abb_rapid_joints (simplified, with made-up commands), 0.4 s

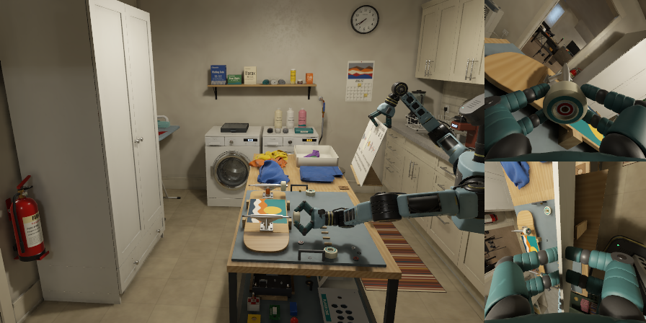R joints 118 67 -70 80 -85 111 0, 484 -419 410, 42 13 -90, -86 -27 -44, 0, tips 19 -7 107, 19 5 107, -19 6 107, -19 -7 108. L joints 82 17 -118 73 -4 -81 -102, 707 168 107, 93 37 -1, 26 -64 72, 35, tips 19 26 111, 19 -26 111, -19 -25 111, -19 25 111. Torso joints 689. Base. Camera 237 1502 738, 45 -85 -26, -88 -47 -1
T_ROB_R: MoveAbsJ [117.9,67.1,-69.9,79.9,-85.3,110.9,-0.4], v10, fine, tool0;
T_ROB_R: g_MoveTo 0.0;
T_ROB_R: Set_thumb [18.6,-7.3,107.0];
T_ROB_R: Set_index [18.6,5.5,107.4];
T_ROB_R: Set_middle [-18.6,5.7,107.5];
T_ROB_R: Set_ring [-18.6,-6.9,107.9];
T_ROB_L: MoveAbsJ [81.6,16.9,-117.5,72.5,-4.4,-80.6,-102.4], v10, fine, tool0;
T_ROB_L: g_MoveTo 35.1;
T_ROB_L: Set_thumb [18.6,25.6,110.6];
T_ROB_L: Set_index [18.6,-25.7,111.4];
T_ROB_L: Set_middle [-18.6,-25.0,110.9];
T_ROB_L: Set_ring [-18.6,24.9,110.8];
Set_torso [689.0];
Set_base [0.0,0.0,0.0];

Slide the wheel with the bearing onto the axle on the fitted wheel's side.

T_ROB_R: MoveAbsJ [118.0,67.1,-69.8,80.0,-85.3,110.8,-0.4], v10, fine, tool0;
T_ROB_R: Set_thumb [18.6,2.7,97.1];
T_ROB_R: Set_index [18.6,-7.5,97.1];
T_ROB_R: Set_middle [-18.6,-7.3,97.3];
T_ROB_R: Set_ring [-18.6,9.1,90.3];
T_ROB_L: MoveAbsJ [81.4,16.6,-117.5,70.8,-4.8,-79.5,-101.9], v20, fine, tool0;
T_ROB_L: g_MoveTo 20.5;
T_ROB_L: Set_thumb [18.6,17.9,107.2];
T_ROB_L: Set_index [18.6,-11.3,103.0];
T_ROB_L: Set_middle [-18.6,-12.5,104.9];
T_ROB_L: Set_ring [-18.6,12.4,104.9];
Set_base [0.0,-0.1,0.0];
